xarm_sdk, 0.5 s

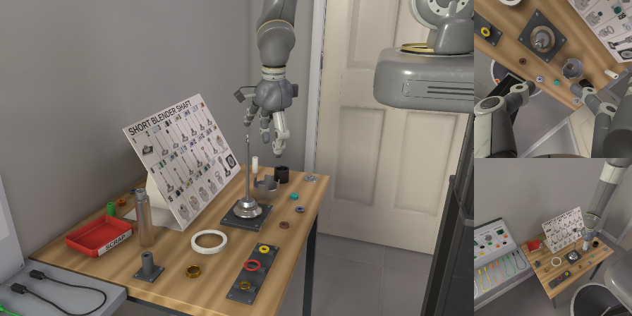R 406 -33 984, 3 -8 -100, 59 -80 9, 62, tips 0 -44 176, 30 124 157, 0 42 178, -30 124 157. Base. Camera 155 885 1326, 33 -87 -38, -94 -35 -1
arm.set_servo_cartesian([406.0, -32.7, 984.3, 175.0, 1.3, 36.2])
arm.set_gripper_position(349)
arm.move_thumb(0.0, -43.9, 175.7)
arm.move_index(30.3, 124.3, 157.3)
arm.move_middle(0.0, 41.9, 177.9)
arm.move_ring(-30.3, 124.5, 157.2)
base.move(0.0, 0.0, 0.0)

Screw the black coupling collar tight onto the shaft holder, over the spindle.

arm.set_servo_cartesian([396.4, -134.7, 925.0, 176.4, 15.0, 75.3])
arm.set_gripper_position(355)
arm.move_thumb(0.0, -44.9, 175.6)
arm.move_index(30.3, 124.1, 157.9)
arm.move_middle(0.0, 42.4, 177.8)
arm.move_ring(-30.3, 124.6, 157.6)
